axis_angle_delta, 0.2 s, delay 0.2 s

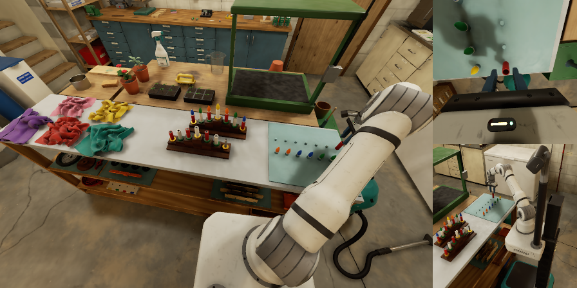R 588 -423 90, 0 1 -100, 100 -7 0, 34. Base. Camera -1 158 707, 62 7 -79, 11 -99 0

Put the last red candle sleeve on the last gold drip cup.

position: 0.1 -0.9 -0.4; rotation: -0.82 -0.55 -0.14 0.4
base: 0.0 0.0 0.0
